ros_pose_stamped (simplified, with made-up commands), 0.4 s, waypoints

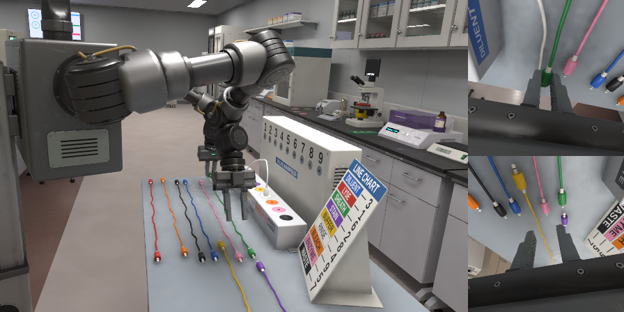R 425 -203 110, -15 -42 -89, 95 -32 0, 32. L 657 322 50, 10 28 -96, -95 32 -1, 15. Base. Camera -117 -952 519, 55 79 -25, 83 -56 5
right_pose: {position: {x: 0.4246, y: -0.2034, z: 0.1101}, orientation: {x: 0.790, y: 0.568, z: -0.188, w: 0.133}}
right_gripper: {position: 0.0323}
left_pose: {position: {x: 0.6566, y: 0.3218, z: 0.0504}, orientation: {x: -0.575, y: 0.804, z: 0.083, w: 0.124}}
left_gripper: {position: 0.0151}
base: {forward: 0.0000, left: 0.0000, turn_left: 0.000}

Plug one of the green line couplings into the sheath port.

right_pose: {position: {x: 0.4245, y: -0.2034, z: 0.1104}, orientation: {x: 0.790, y: 0.569, z: -0.188, w: 0.132}}
left_pose: {position: {x: 0.6292, y: 0.2847, z: 0.1336}, orientation: {x: -0.677, y: 0.729, z: -0.089, w: 0.043}}
left_gripper: {position: 0.0004}
